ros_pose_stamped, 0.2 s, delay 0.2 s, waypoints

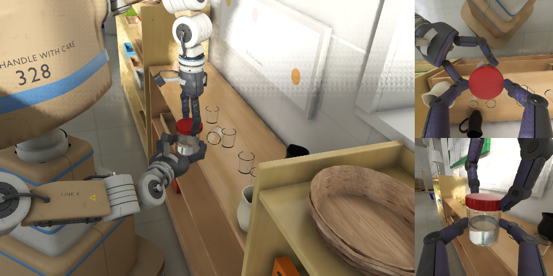R 350 157 139, -12 99 -5, 99 12 0, 51, tips 0 -34 145, 0 33 147. L 355 158 191, 0 0 -100, -69 72 0, 58, tips 0 43 146, 0 -32 146. Camera 734 -549 655, -36 77 -53, 89 45 4
right_pose: {position: {x: 0.3501, y: 0.1567, z: 0.1389}, orientation: {x: -0.480, y: -0.542, z: -0.457, w: 0.517}}
right_gripper: {position: 0.0510}
right_thumb: {thumb_x: 0.0000, thumb_y: -0.0342, thumb_z: 0.1453}
right_index: {index_x: 0.0000, index_y: 0.0334, index_z: 0.1466}
left_pose: {position: {x: 0.3555, y: 0.1585, z: 0.1910}, orientation: {x: 0.371, y: -0.929, z: -0.001, w: 0.001}}
left_gripper: {position: 0.0582}
left_thumb: {thumb_x: 0.0000, thumb_y: 0.0426, thumb_z: 0.1457}
left_index: {index_x: 0.0000, index_y: -0.0323, index_z: 0.1461}

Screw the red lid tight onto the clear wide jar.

right_pose: {position: {x: 0.3501, y: 0.1567, z: 0.1388}, orientation: {x: -0.481, y: -0.544, z: -0.456, w: 0.514}}
right_gripper: {position: 0.0354}
right_thumb: {thumb_x: 0.0000, thumb_y: -0.0100, thumb_z: 0.1378}
right_index: {index_x: 0.0000, index_y: -0.0044, index_z: 0.1332}
left_pose: {position: {x: 0.3544, y: 0.1578, z: 0.1892}, orientation: {x: 0.372, y: -0.928, z: -0.001, w: 0.001}}
left_gripper: {position: 0.0442}
left_thumb: {thumb_x: 0.0000, thumb_y: 0.0147, thumb_z: 0.1399}
left_index: {index_x: 0.0000, index_y: 0.0069, index_z: 0.1312}
